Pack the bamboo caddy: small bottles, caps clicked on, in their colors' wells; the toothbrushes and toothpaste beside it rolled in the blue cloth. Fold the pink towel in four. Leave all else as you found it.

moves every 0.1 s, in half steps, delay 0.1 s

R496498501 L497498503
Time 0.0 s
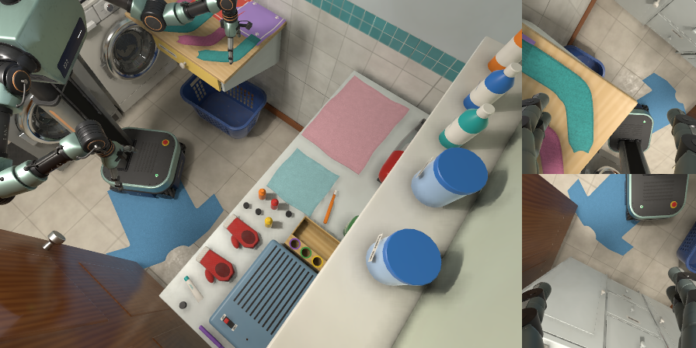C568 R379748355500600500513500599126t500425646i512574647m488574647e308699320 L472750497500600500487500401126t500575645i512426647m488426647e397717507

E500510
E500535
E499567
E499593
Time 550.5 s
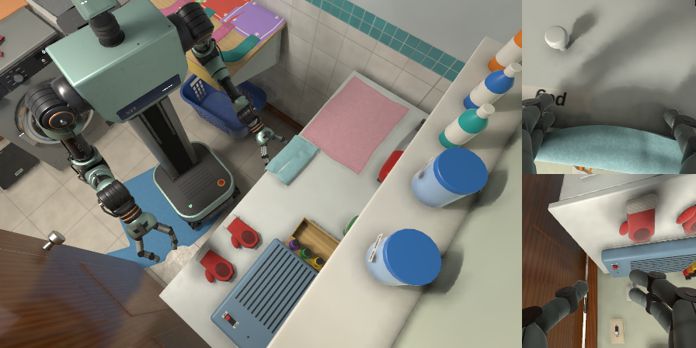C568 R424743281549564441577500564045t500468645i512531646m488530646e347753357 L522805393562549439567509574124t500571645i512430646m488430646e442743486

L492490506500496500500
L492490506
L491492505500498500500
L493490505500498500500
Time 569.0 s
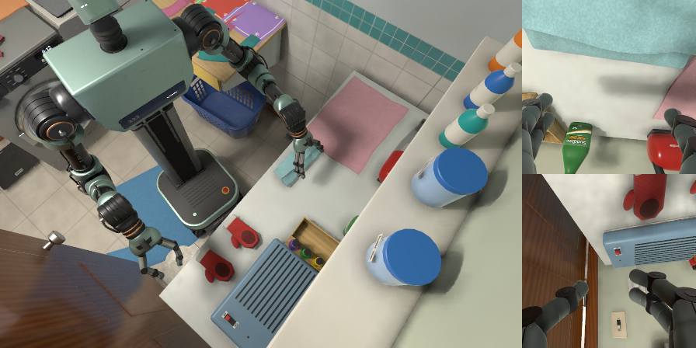C568 R432735268549564441577500564045t500468645i512531646m488530646e354744344 L550768369538585463564505577124t500571645i512430646m488430646e489734459

L482498531 B516497500
L480498530 B516497500
L483498530 B516497500
L483496530 B516497500
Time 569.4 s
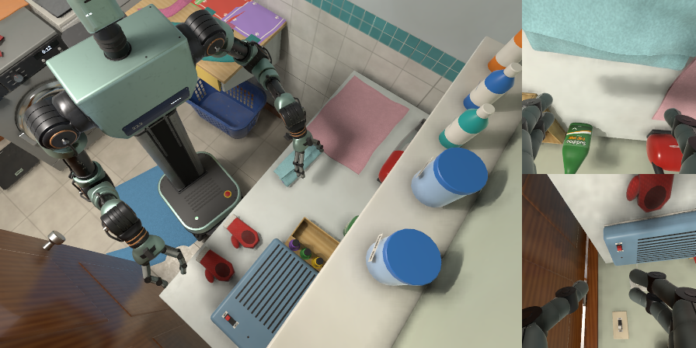C568 R435735262549564441577500564045t500468645i512531646m488530646e357744338 L550768369538585463564505577124t500571645i512430646m488430646e494729463

L483498530 B516497499
L483498527 B516497500
L484498526 B515498500
L484498526 B514498500
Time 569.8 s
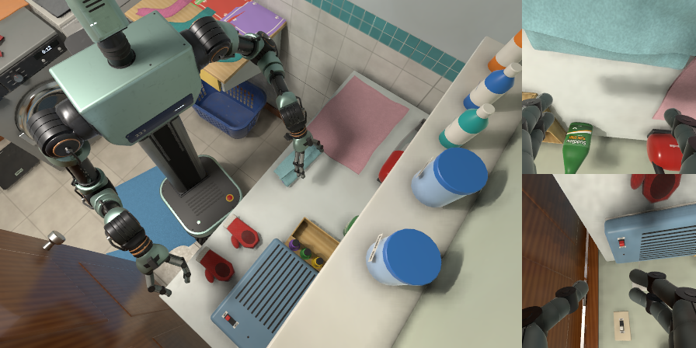C568 R439735256549564441577500564045t500468645i512531646m488530646e361744332 L550768369538585463564505577124t500571645i512430646m488430646e500720466

L485498524 B512498500
L485498524 B511498500
L486498520 B510498500
L489496517 B510498500
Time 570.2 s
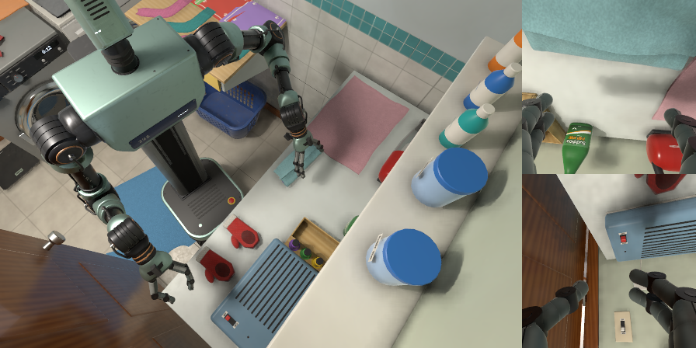C568 R441735251549564441577500564045t500468645i512531646m488530646e364744327 L550768370538585463564505577124t500571645i512430646m488430646e507710468

L490498515 B509498500
L493498512 B507499500
L492498509 B505499500
L492496509 B503499500
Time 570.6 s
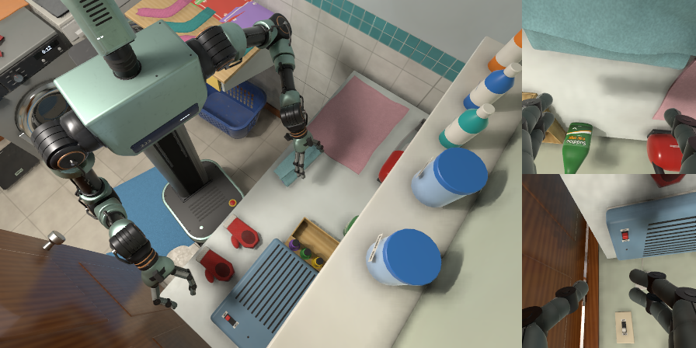C568 R443735248549564441577500564045t500468645i512531646m488530646e366744324 L550768369538585463564505577124t500571645i512430646m488430646e513702468

B502500500
hold
hold
L499498502
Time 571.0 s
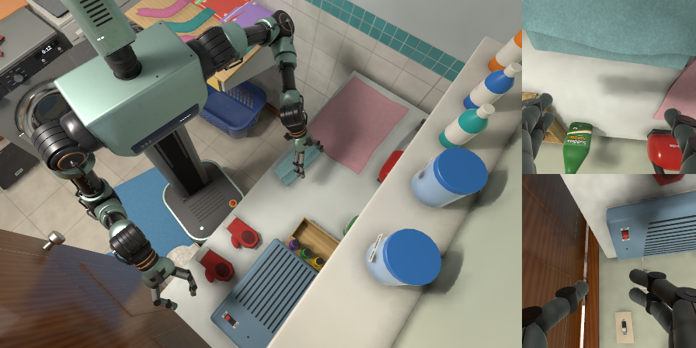C568 R443735247549564441577500564045t500468645i512531646m488530646e366744323 L550768369538585463564505577124t500571645i512430646m488430646e515699467

L496498502503508500500
L493498502508516499500
L492498504513522500500
L492498504516526500500m500501500
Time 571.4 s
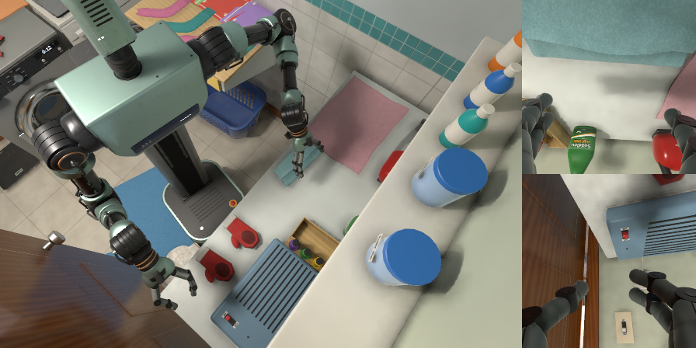C568 R443735247549564441577500564045t500468645i512531646m488530646e366744323 L549768370535586463569502572124t500571645i512430646m488430646e517698467

L492498506518530500500
L489500507517532501500t500499500i500501500
L489500504517532501500
L489500504518532500500
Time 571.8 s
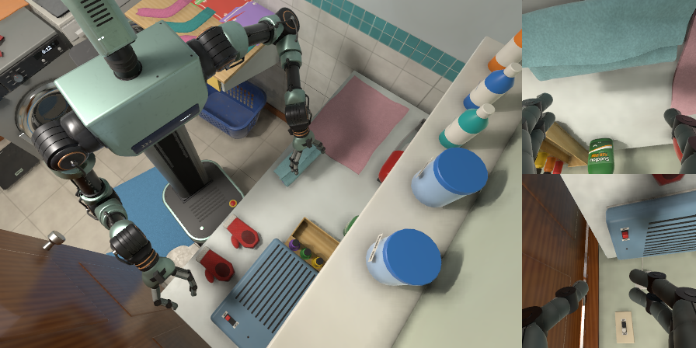C568 R443735247549564441577500564045t500468645i512531646m488530646e366744323 L548769371527591468584494554123t500571645i512430646m488431647e519696466

L488500505518530500500
L489502507518532500500m500501500
L491502505518532500500
L491502505518532500500t500499500i500501500
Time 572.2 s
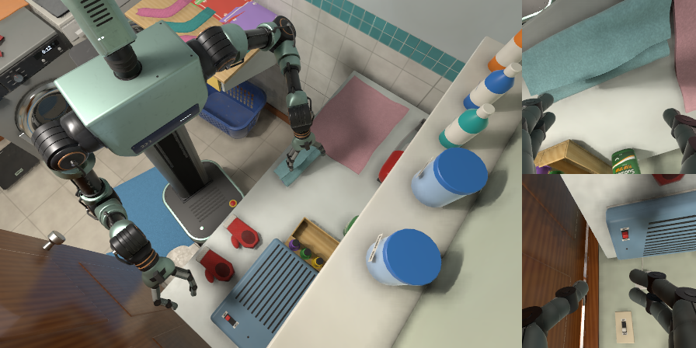C568 R443735247549564441577500564045t500468645i512531646m488530646e366744323 L546770372520595475594488532122t500570645i512431646m488431647e517702464

L489502504518532500500
L488502505518532500500
L489504507518532500500
L491504505517530501500t500499501i500501500m500501500
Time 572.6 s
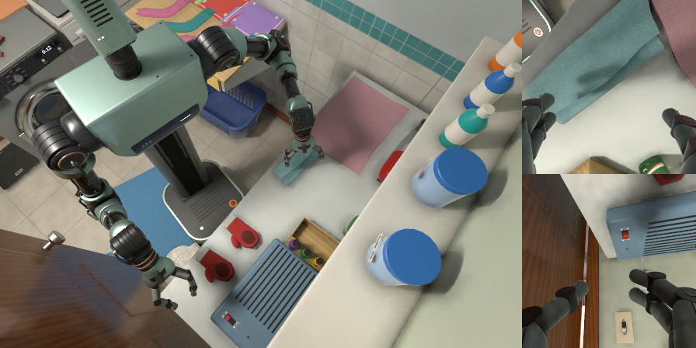C568 R443735247549564441577500564045t500468645i512531646m488530646e366744323 L543770373515597483599486507120t500569645i512432647m488432647e512713460

L491504505514532502500
L489504507512534502500
L489506507510534503500t500499500
L489508507509534505500
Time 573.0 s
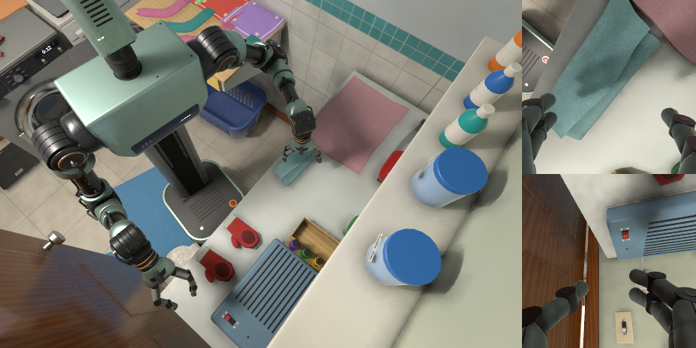C568 R443735247549564441577500564045t500468645i512531646m488530646e366744323 L542772374510599490597488480118t500568646i512433647m488433647e509719455

L489508507506534505500t500497501i500503501m500503501
L489508507507534504500t500499500i500501500m500501500
L489510507509536505500t500496501i500503501m500503501
L491512505509534505500t500500499i500501499m500501499
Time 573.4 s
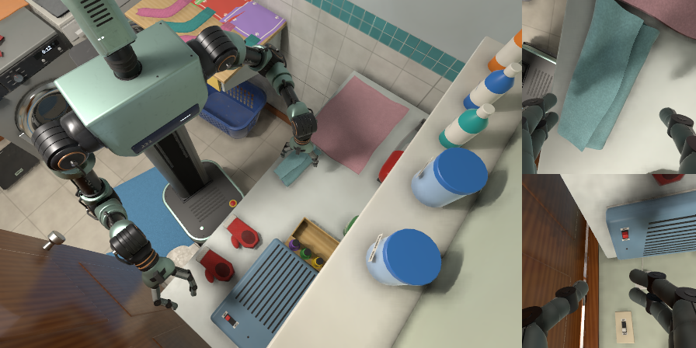C568 R443735247549564441577500564045t500468645i512531646m488530646e366744323 L540774376505600494589493455115t500566646i512434647m488434647e508722453

L491512505507532504500t500497501i500503501m500503501
L491510505505528504500t500502499i500499499m500499499
L493506505505520504500i500499500m500499500
L495504503504514501500t500502499
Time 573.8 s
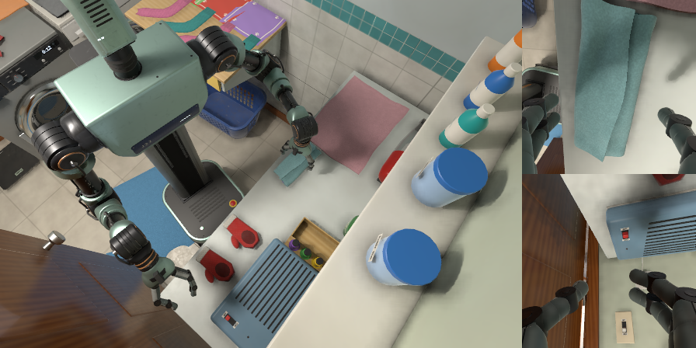C568 R443735247549564441577500564045t500468645i512531646m488530646e366744323 L538777377500600499577499436112t500565646i512436647m488436647e505726450

L496502502503508500500
hold
hold
hold
L496498505 B502500500
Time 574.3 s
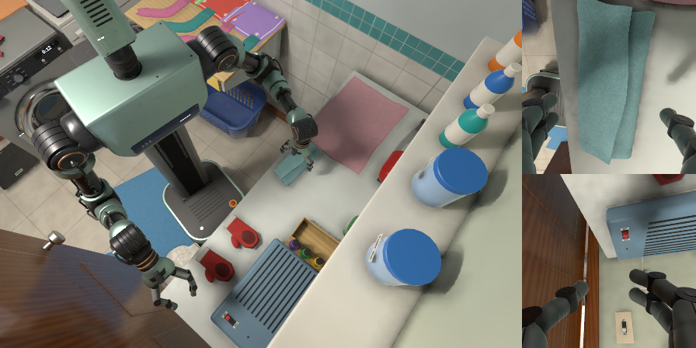C568 R443735247549564441577500564045t500468645i512531646m488530646e366744323 L537778377500600500574500432115t500567645i512435647m488435647e504728448

L491498511 B505500500
L487498515 B509499500
L487498518 B512499500
L487498518 B513499500
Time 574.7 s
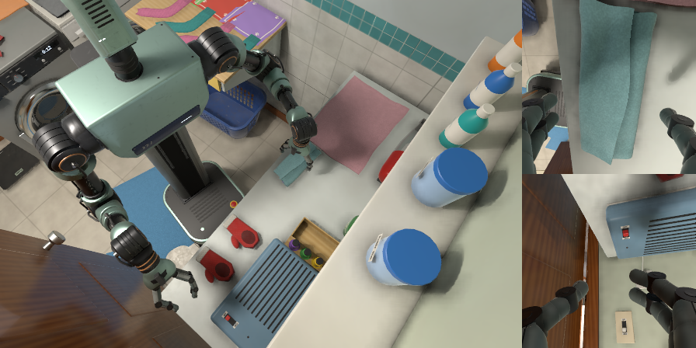C568 R445734246549564441577500564045t500468645i512531646m488530646e367744322 L537778377500600500574500432115t500567645i512435647m488435647e505726449

L485498518 B512499500
L483498520 B511499500
L485498518 B509499500
L490498512 B507499500
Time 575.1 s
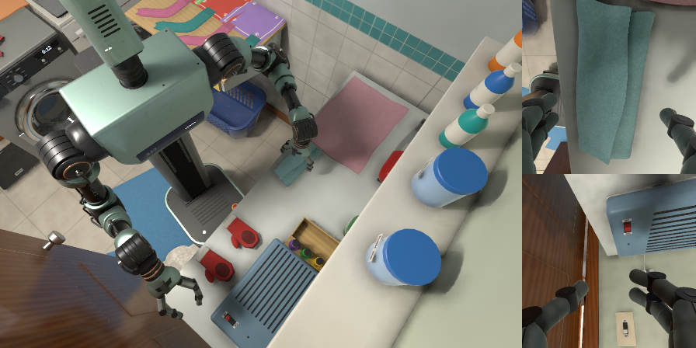C568 R448735241549564441577500564045t500468645i512531646m488530646e370744317 L538778377500600500574500432115t500567645i512435647m488435647e510720452

hold
hold
hold
hold
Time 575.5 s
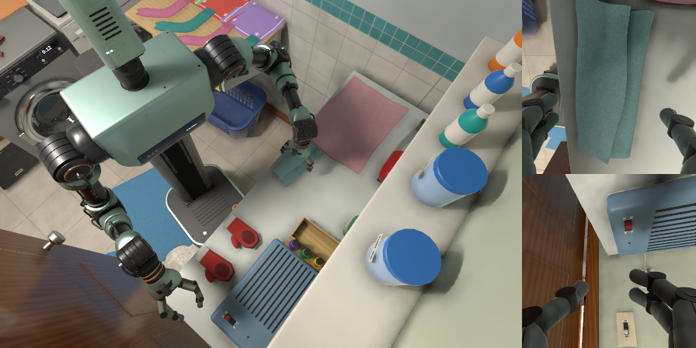C568 R449735240549564441577500564045t500468645i512531646m488530646e371744316 L538778376500600500574500433115t500567645i512435647m488435647e512718452

L497516503t500499500
L499534502
L497542500
L496538502
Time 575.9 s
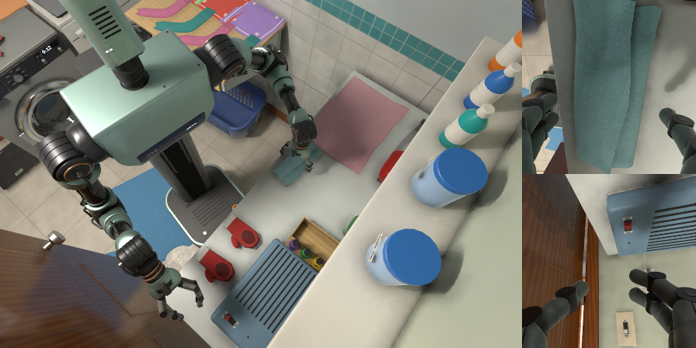C568 R449735240549564441577500564045t500468645i512531646m488530646e371744316 L537783377500600500574500432114t500566645i512435647m488435647e509721451

L497524503
hold
L499498502500500500500
hold
L497498500
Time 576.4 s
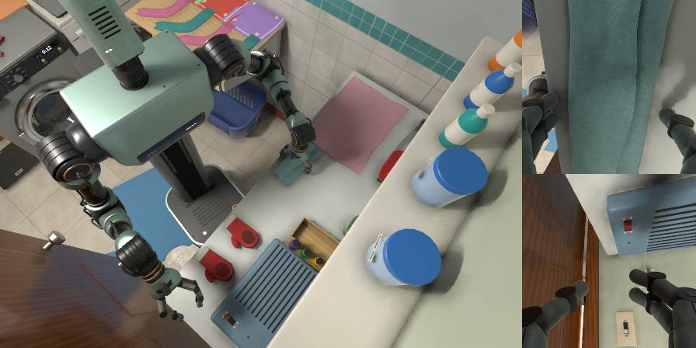C568 R448735240549564441577500564045t500468645i512531646m488530646e371744316 L537787377500600501574501432114t500566645i512435647m488435647e504725449

L497502500
L497506500
L499508502
L499506502
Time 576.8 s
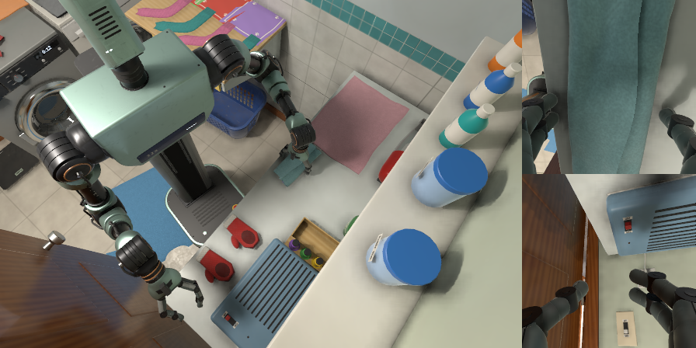C568 R448735240549564441577500564045t500468645i512531646m488530646e371744316 L537788377499600501574501432114t500566645i512435647m488435647e504725449

L499506502
L497506500
hold
L499498502m500501500
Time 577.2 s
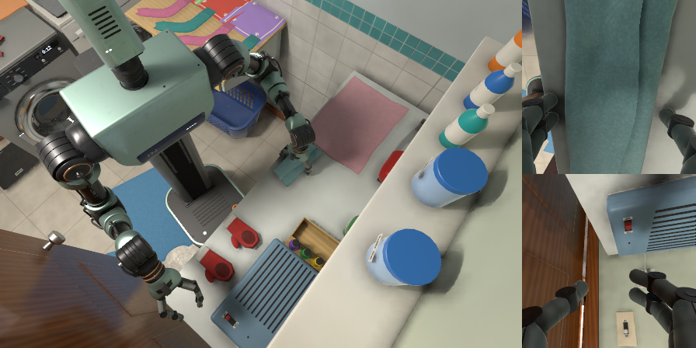C568 R448735240549564441577500564045t500468645i512531646m488530646e371744316 L537789377500600500574500432114t500566645i512435647m488435647e503726448

Li500501500
hold
L497498500
hold
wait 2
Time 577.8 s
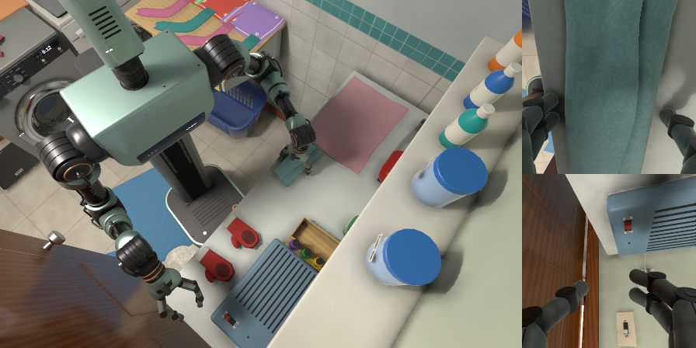C568 R448735240549564441577500564045t500468645i512531646m488530646e371744316 L537789377500600501574501432113t500566645i512436647m488436647e503726448

L499500502
L499502502t500497501i500501500m500501500
Lt500488502i500509501m500509501
Lt500478502i500516502m500516502
L499504502t500474502i500519502m500520502
Lt500477500i500517501m500517501
L497506503t500482499i500514500m500514500
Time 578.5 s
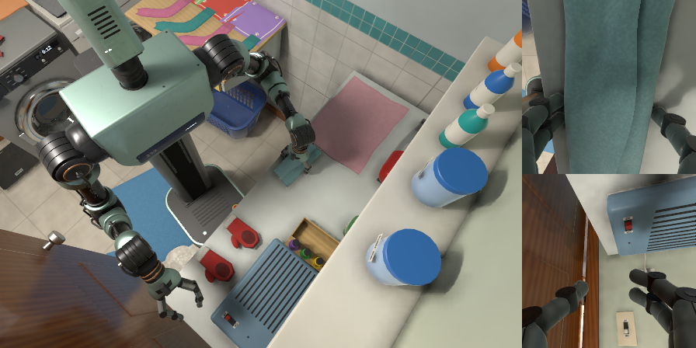C568 R448735240549564441577500564045t500468645i512531646m488530646e371744316 L537789377500600500574500432091t500553647i512445648m488445648e503726448

L499506504t500485498i500512499m500512499
L500504503t500489498i500511499m500511499
Lt500490498i500511499m500511499
L499502502t500489498i500514498m500514498
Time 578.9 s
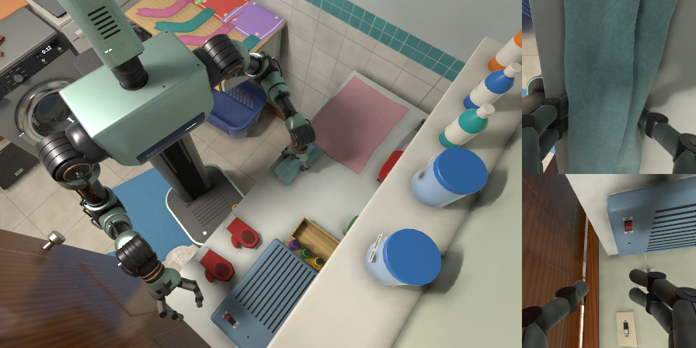C568 R448735240549564441577500564045t500468645i512531646m488530646e371744316 L537789377500600501574501432060t500536646i512458647m488458647e503726448

Lt500493498i500511498m500511498
Lt500503500i500501499m500502499
Lt500514501i500489501m500491501
Lt500520502i500484501m500485501
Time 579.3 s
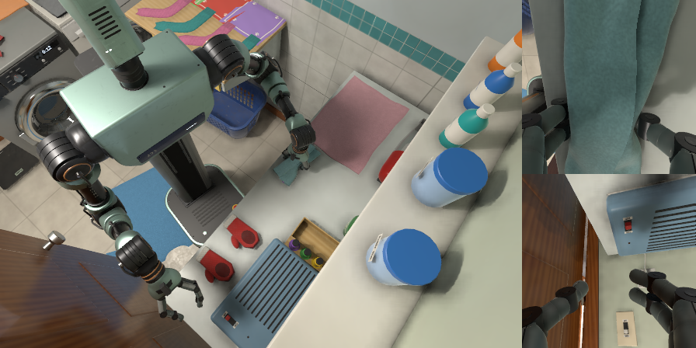C568 R448735240549564441577500564045t500468645i512531646m488530646e371744316 L537789377499600501574501432042t500528644i512469646m488468646e503726448

Lt500519501i500485501m500485501
Lt500511500i500488500m500487500
Li500491500m500490500
Lt500500499
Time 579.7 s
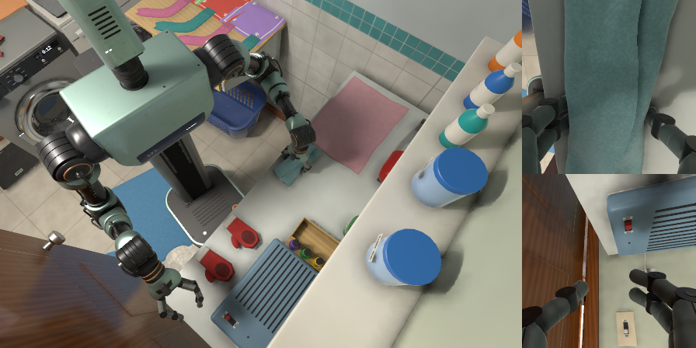C568 R448735240549564441577500564045t500468645i512531646m488530646e371744316 L537789377499600501574501432078t500549646i512454647m488454647e503726448

Lt500497500i500499500m500499500
Lt500490500i500508500m500508500
Lt500482499i500515499m500516499
Lt500476497i500521499m500521499
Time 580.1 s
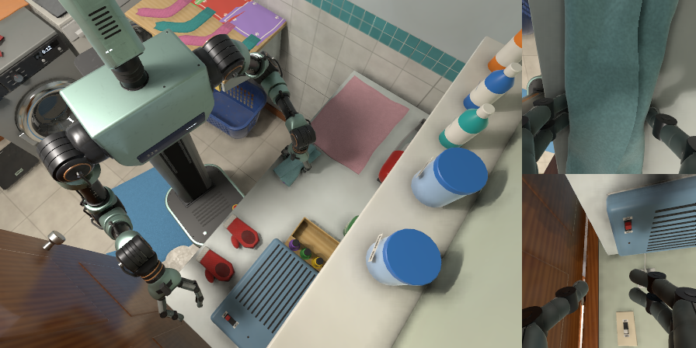C568 R448735240549564441577500564045t500468645i512531646m488530646e371744316 L537789377499600501574501432080t500547645i512451647m488450647e503726448

L499502502t500477496i500519498m500520498
L499502502t500485497i500515498m500515498
Lt500494500i500508500m500510500
L500502500t500504502i500501501m500503501
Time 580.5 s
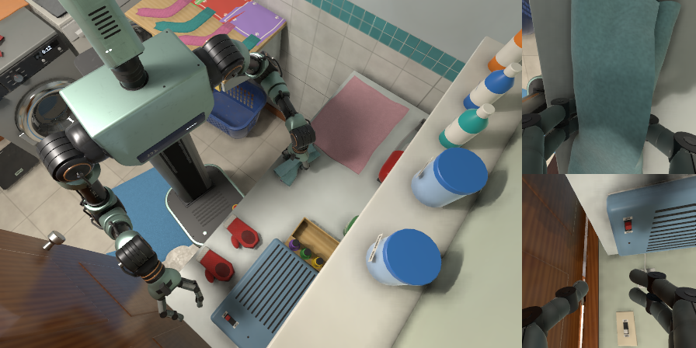C568 R448735240549564441577500564045t500468645i512531646m488530646e371744316 L537789377499600501574501432035t500523642i512472645m488470645e503726448

Lt500507503i500498502m500499502
Lt500505502m500500501
Lt500504502i500497501m500499501
Lt500507501i500493501m500495501
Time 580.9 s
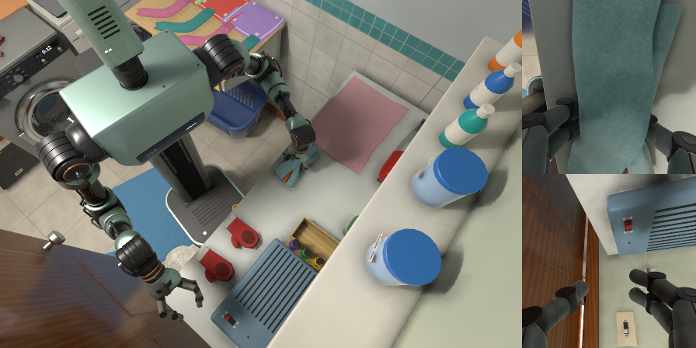C568 R448734240549564441577500564045t500468645i512531646m488530646e371744316 L537789377499600501574501432035t500526644i512474646m488472646e503726448

Lt500513501i500488501m500490501
Lt500515501i500487501m500488501
L499502502t500513501i500487501m500488501
Lt500510500i500489500m500489500
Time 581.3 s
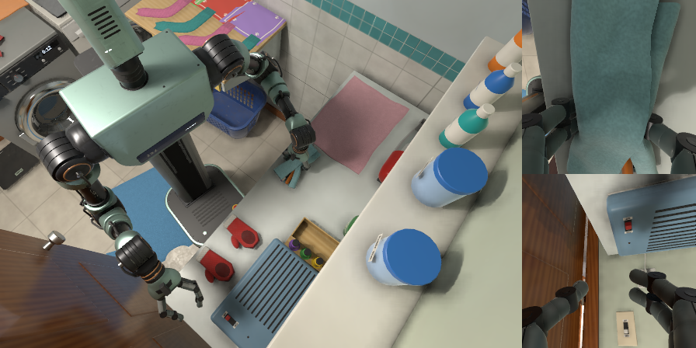C568 R448735240549564441577500564045t500468645i512531646m488530646e371744316 L537789377500600500574501432050t500535645i512468646m488468646e503726448

Lt500507500i500491500m500491500
Lt500505500i500493500m500492500
Lt500498500i500501500m500501500
Lt500487499i500510500m500510500
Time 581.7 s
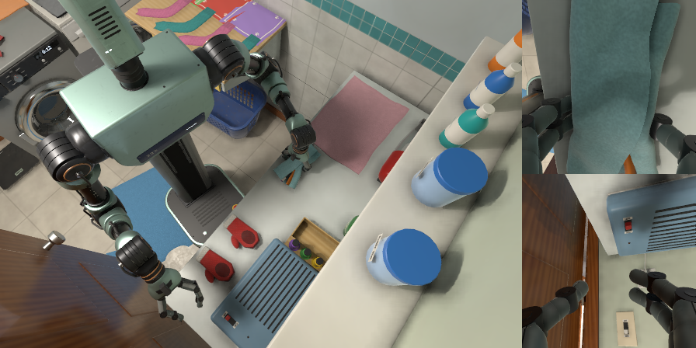C568 R448735240549564441577500564045t500468645i512531646m488530646e371744316 L537789377500600501574501432068t500544645i512458646m488458646e503726448

Lt500478497i500517498m500518498
Lt500476495i500519497m500520497
L499504502t500479495i500519497m500519497
Lt500488497
